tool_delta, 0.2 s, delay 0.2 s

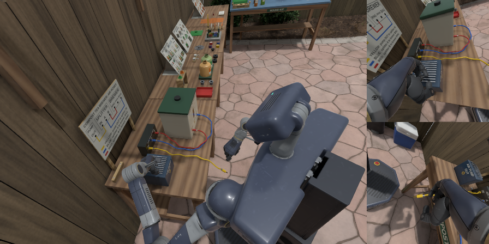R 163 1013 664, 0 100 9, -76 6 -64, 14, tips 18 26 106, 17 68 107, 6 43 74, -10 40 66, -21 40 59. L -252 845 519, 28 96 8, 27 0 -96, 6, tips 18 -32 107, 18 -62 108, 6 -43 74, -4 -39 67, -29 -38 57. Base. Camera 1868, -10 71 70, 99 14 0

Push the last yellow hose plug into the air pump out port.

R499509512499495491501t500499500i500501500m499500500l500500500 L500500500500500500501t500500500i500500500m499500499r503500500l499499502 B500500500
